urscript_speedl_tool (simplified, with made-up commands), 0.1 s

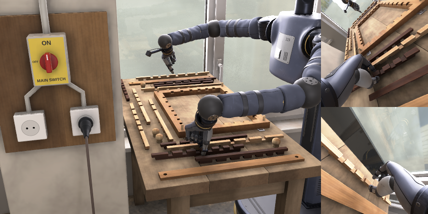R 51 543 1921, 36 93 8, -22 0 98, 10, tips 15 29 124, 16 64 125, 6 44 74, -10 40 66, -22 39 60. L 129 571 1044, 0 100 0, 20 0 -98, 1, tips 15 -34 124, 16 -58 125, 6 -44 70, -10 -40 63, -21 -40 56. Base. Camera 587, -1 37 93, 100 2 0

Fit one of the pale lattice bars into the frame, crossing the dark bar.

right: speedl(in_tool([0.000, 0.000, 0.000, 0.00, 0.00, 0.00]), a=5)
right: rq_move(228)
right: set_thumb([0.000, 0.000, 0.000])
right: set_index([0.000, 0.000, 0.000])
right: set_middle([0.000, 0.000, 0.000])
right: set_ring([0.000, 0.000, 0.000])
right: set_little([0.000, 0.000, 0.000])
left: speedl(in_tool([0.004, -0.001, -0.078, 0.00, 0.00, 0.00]), a=5)
left: rq_move(255)
left: set_thumb([0.000, 0.000, 0.000])
left: set_index([0.000, 0.000, 0.000])
left: set_middle([0.000, -0.001, -0.017])
left: set_ring([0.000, 0.001, -0.013])
left: set_little([0.000, 0.000, 0.000])
set_base([0.000, 0.000, 0.00])
